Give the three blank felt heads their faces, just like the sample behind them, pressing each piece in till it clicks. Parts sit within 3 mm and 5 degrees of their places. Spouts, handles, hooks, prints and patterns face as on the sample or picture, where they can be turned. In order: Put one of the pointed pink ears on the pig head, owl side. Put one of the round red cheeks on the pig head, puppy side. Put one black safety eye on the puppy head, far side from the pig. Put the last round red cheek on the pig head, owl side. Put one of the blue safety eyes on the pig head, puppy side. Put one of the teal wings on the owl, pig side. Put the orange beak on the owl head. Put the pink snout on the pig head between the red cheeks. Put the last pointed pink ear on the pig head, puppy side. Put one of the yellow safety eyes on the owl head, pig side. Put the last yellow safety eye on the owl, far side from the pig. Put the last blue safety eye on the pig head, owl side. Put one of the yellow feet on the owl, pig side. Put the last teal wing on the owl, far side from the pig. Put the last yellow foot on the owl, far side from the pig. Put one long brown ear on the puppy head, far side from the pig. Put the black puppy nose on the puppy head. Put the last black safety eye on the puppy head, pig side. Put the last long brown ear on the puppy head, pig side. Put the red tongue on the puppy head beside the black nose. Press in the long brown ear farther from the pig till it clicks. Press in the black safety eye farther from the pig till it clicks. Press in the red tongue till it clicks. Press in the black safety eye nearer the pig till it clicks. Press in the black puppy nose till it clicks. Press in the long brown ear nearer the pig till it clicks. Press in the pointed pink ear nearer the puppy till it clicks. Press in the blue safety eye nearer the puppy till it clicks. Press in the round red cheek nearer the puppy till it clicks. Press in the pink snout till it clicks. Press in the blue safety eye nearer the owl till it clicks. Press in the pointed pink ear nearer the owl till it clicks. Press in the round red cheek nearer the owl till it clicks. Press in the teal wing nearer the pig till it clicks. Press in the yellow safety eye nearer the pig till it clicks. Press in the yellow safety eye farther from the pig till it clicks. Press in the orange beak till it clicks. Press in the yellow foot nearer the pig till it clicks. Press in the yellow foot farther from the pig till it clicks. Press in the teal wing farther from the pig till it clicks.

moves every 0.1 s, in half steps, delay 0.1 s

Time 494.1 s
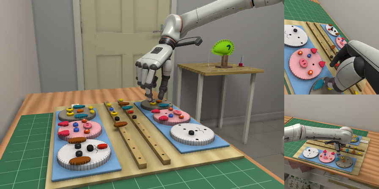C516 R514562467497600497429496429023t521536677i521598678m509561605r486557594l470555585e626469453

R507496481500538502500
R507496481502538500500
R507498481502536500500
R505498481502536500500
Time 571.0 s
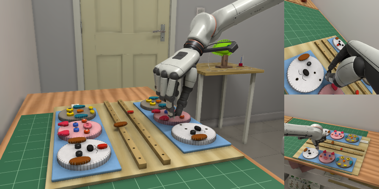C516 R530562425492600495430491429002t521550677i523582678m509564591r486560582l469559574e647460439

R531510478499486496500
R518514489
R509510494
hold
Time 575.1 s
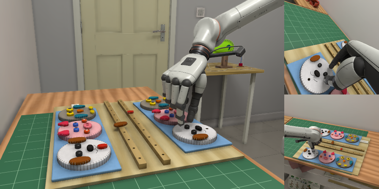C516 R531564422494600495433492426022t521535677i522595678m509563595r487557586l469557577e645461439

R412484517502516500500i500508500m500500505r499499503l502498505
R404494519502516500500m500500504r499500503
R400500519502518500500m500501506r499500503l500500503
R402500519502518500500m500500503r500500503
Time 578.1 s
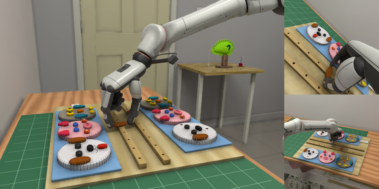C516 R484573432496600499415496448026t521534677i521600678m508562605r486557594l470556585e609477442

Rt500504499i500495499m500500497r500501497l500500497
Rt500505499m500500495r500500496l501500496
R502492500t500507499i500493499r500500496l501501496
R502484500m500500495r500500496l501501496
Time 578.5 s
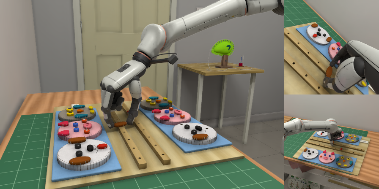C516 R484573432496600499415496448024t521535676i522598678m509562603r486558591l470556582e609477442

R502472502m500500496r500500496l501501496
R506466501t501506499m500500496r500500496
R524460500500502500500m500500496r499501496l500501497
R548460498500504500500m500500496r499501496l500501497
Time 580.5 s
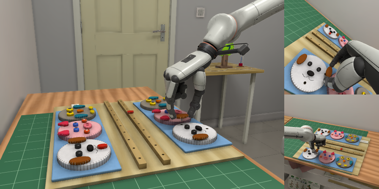C516 R532565430496600500406497465023t522536677i521597678m509563591r486560582l469559574e657459437

R502514500
R502514500
R500510502
R500510502
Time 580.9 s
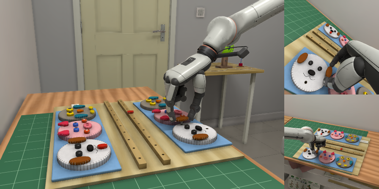C516 R532568430496600500407497465024t522535677i521598679m509563591r486560582l469559574e655459437

R502508500
R502504500
hold
hold
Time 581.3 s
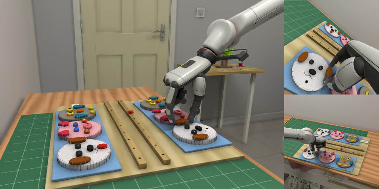C516 R532569430496600500407497465024t522535677i521598679m509563591r486560582l469559574e655459437

Rt500504499i501496499
Rt500501500i500499500
Rt500499500i500501500
Rt500498500i500502500
Rt500498500i500502500
Rt500497500i500503500
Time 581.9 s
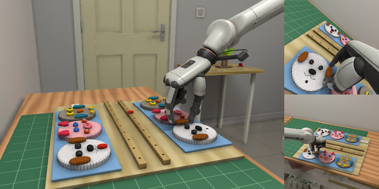C516 R532569430496600500407497465028t522533677i521600679m509563591r486560582l469559574e655459437

Rt500497500i500504500m500499505r500499503l500499502
Rt500498500i500502500m500499508
Rm500500509r500498509l501497508
Ri500499499m500500508
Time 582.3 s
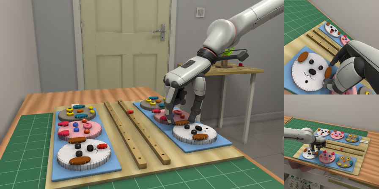C516 R532569430496600500407497465031t521530677i521603679m509562598r486558585l469558576e655459437

Rm500499505r500499506l500500504
Rm500500503r500500503l500500503
Rm500500502r500500502
Rr500500502
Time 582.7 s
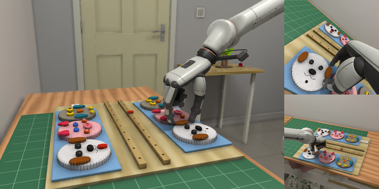C516 R532569430496600500407497465031t521530677i522603678m509562604r486557593l469556584e655459437

Rl501500501
R500492502t500505500i500496500m500500501
R498478502
R482468513500502500500t500505500
R455468534t500501500i499500500
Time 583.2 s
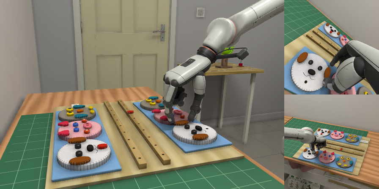C516 R532566430496600500406497465025t522534677i522600678m509561605r486557594l470556584e655459437

R432478550500502498500t500507499i500493499m500501499r500500498l500500499
R423492558500504498500t500501500i500499500m500501500r499500500l500500501
R419498561502504498500t500504499i500496499l500500501
R419498561502504500500t500497500i500501500m500500501r500500501
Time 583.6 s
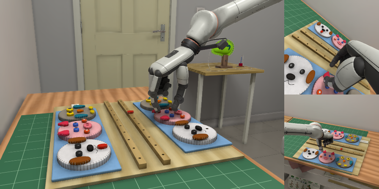C516 R519562440498600500406498467019t522539676i522596677m509562604r486557593l470556584e644461439

R419498561500504500500
R423500558500504500500i500501501
R430500551502504500500
R440502543
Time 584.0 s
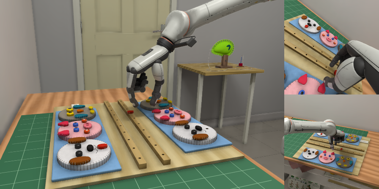C516 R499562455501600500405501469023t521536676i522598678m509562605r486557594l470556585e622470446

R460506529
R478510516
R491508508
R498502502500502502500
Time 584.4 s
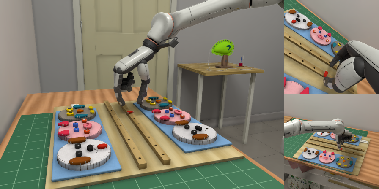C516 R491565461501600501405501470023t521536676i522598678m509562605r486557594l470556585e616474449

hold
hold
hold
hold
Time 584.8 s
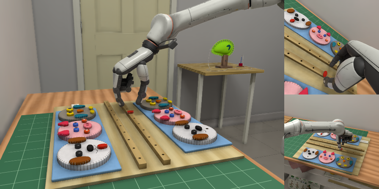C516 R491565461501600501404501471023t521536676i522598678m509562605r486557594l470556585e616473449

hold
R504496499
hold
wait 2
R502508500500496500500
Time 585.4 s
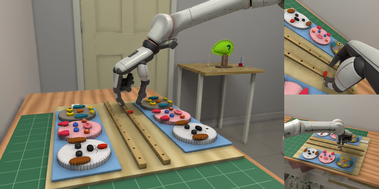C516 R491565461500600501404501471023t521536676i522598678m509562605r486557594l470556585e617473449

R502520500500492500500
R502526500
R502526500
R502522500
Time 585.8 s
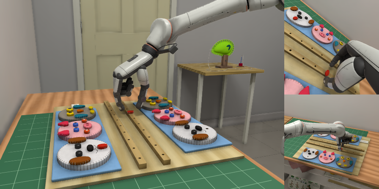C516 R491570461501600501405501467023t521536676i522598678m509562605r486557594l470556585e615475449

R502516500
R502506500
hold
hold
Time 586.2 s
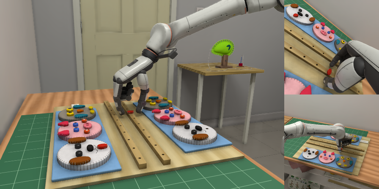C516 R491573461501600501405501467023t521536676i522598678m509562605r486557594l470556585e614475450

Rt500502501i500497500
Rt500504501i500495500
Rt500505500
Rt500506500i500495500
Rt500506500i500495500
Ri500495500
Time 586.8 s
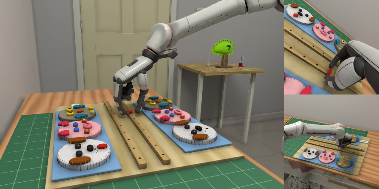C516 R491573461501600501405501467015t522541677i522593678m509562605r486557594l470556585e614475450

Rt500505500i500494500
Rt500505500i500494500
Rt500502499i500497499
Rt500506498i501494498m500500497r500500497l500500498
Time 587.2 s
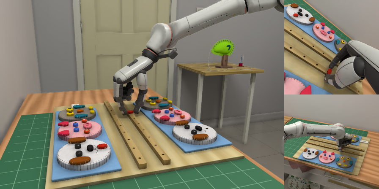C516 R491572461501600501405501467009t522545678i522588679m509562605r486557594l470556585e614475450

Rt500507498m500499495r500500496l501500496
R502494500t500508498i501494498r500500496
R502490500m500500495r500500496l501501496
R502490500i500494498m500500495r500500496l501501496
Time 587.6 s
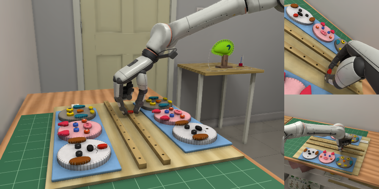C516 R491572461501600501405501467007t522546677i522587678m509561601r486557590l470556581e614475449

R502492500r500500496
R500494500500510500500m500500496r500501496l500501497
R500494500500524502500m500500496r500501496l500501497
R502496500500534502500
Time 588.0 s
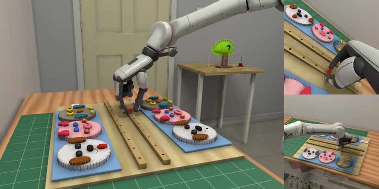C516 R491571461501600500404501473006t522547676i522586678m509562595r486557585l470557577e616474448

R504498499500540500500m500501497r499501498l500501498
R502498498502542500500
R502498498502542500500r499502499
R502496498502542500500
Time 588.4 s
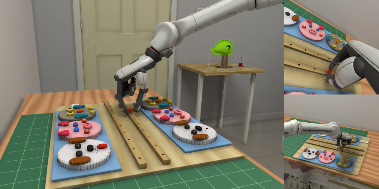C516 R491571461501600500400501503006t522547676i522586678m509563592r486558582l469558575e619471445

R502498500502540500500
R500498500502538502500
R502498498502540502500
R502498498502544500500
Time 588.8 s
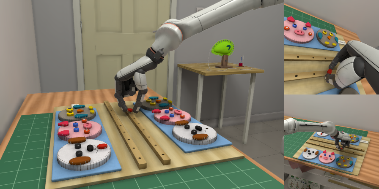C516 R491571461500600500406500533006t522547676i522586678m509563592r486559582l469559574e619471441

R502498500502550498500
R500500500502558500500
R500498500502560500500
R502498500502566500500
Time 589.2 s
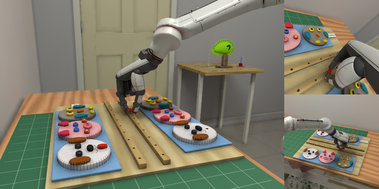C516 R491571461500600499422500563006t521547676i522586678m510563592r486559582l469559574e617472438

R502500500504570499500
R502500500504556497500
R502500500502536498500
R502500500500520498500
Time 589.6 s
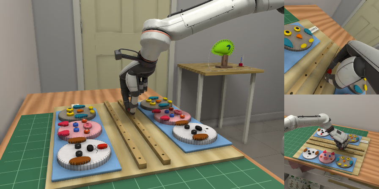C516 R491571461499600501459499591006t521547676i522586678m510563592r486559582l469559574e608478434

hold
hold
hold
Rt500503499i500497499
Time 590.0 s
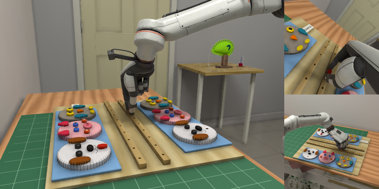C516 R491571461500600501468500595006t521547676i522586678m509563592r486559582l469559574e606480434

Rt500501500i500499500
Rt500499500i500501500
Rt500498500i500502500
Rt500498500i500502500
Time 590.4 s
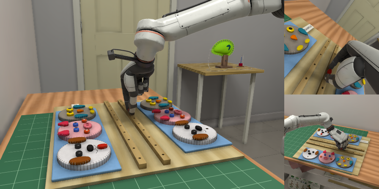C516 R491571461500600501468500595008t521546677i522588678m509563592r486559582l469559574e606480434

Rt500497500i499503500
Rt500492500i499508500m500500503r500499503l500499502
Rt500492500r500498506
Rm499499510r500499506l501496505
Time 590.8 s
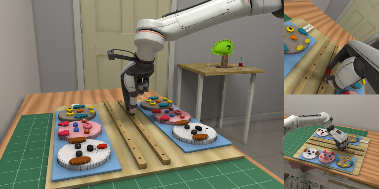C516 R491571461500600501467500595017t521540677i521593678m510563593r486559584l469558575e606480434

Ri500502500r500500505l501497505
Rm499501506r500501505
Rm500500503r500500503l501500503
Rm500500503r500500503l501500503
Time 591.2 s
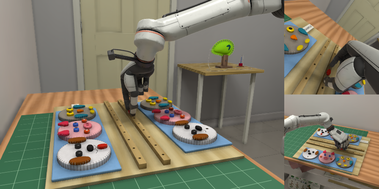C516 R491571461500600501467500595023t521536677i521598678m509562601r486558591l470555581e606480434

Rm500500503r500499502
Rm500500503r500499502
Rl500501501
Rl500501501
R502490500
R502476500
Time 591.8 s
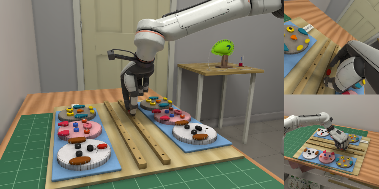C516 R491571461501600501468500595022t521536677i521598678m509561605r486557594l470555584e606480434

R502468502
R502470502
R502478502
R502488500
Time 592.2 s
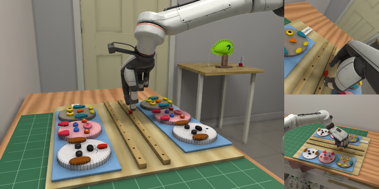C516 R491565461500600501468500595022t521536677i521598678m509561605r486557594l470555584e607479434

hold
hold
hold
R502498500500488500500t500502500i500498500
R502498500500474500500t500508500i500493500
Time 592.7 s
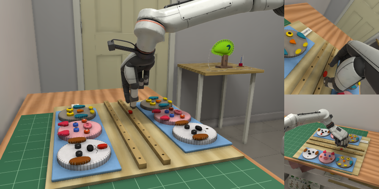C516 R491564461500600501468500595022t521536677i521598678m509561605r486557594l470555584e607479434

R502496502500454500500t500503500i500495500m500501500
R502496502500436500500t501509498i501491498m500501498r500500498l500500499
R502496502500430502500t500501500i500498500m500501500r500500501l501500500
R502496500498436502500t500503500i500497500r500500501
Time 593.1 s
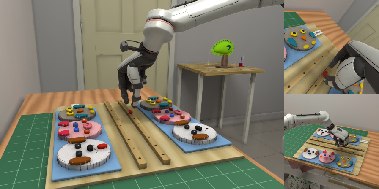C516 R491565461502600501433500574012t521543676i522590677m509562604r486557593l470555584e617472437

R502496500498438502500r500500501l500500501
R502496502498444502500t500503500i500496500
R502496502498452502500t501509498i501491498m500500499r500500498l500500499
R500496502498456502500t500499500i499500500m499500500r500500499l501500500
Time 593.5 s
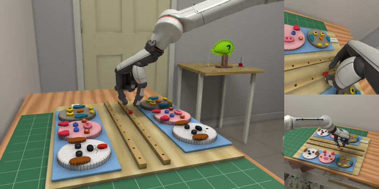C516 R491565461501600502408501538009t521545676i522588678m509562605r486557594l469555585e621470441

R500496502498456502500t500502499i500497499
R502496502498456500500t501510497i502490497m500500497r500501497l500501498
R502498502498456500500t500502500i500499500m500499500r500500501l500501500
R502498500498454500500t501508498i501493498m500500497r500500498l500500498
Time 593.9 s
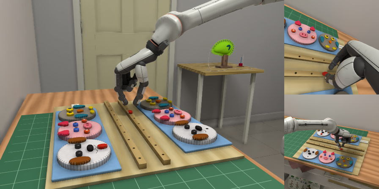C516 R491564461501600502400501505000t522553674i524579676m509562603r486558592l470556583e620470445

R502496500498454500500t499492503i498509503m500500503r500500502l500499502
R500496500496460501500i499506502m500500502r500500501
R502498500496470501500
R502498502498482500500
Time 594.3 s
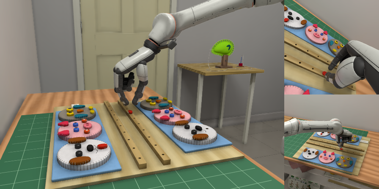C516 R491564461501600502403501474005t522548676i522586678m509562605r486557593l469555585e617473448

R502496500
hold
hold
R502504500499500504500
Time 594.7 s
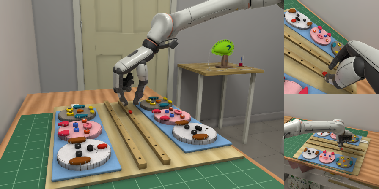C516 R491564461500600501405501469006t521546677i522586678m509562606r486557594l469555585e616473449

R504510499497500509500
R504514501496498511500
R505516503496498513500
R504522501497500509500
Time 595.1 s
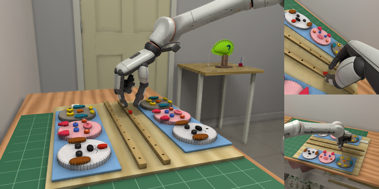C516 R491567461494600499405494468006t521546677i522586678m509562606r486557594l469555585e618472449

R502524500
R502520500
R502516500
hold
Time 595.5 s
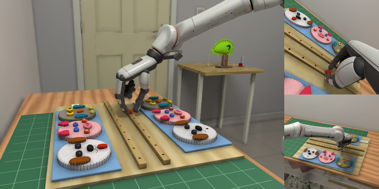C516 R491572461492600498405492468006t521546677i522586678m509562606r486557594l469555585e617473450

hold
hold
hold
Rt500504500i500498500
Rt500506500i500496500
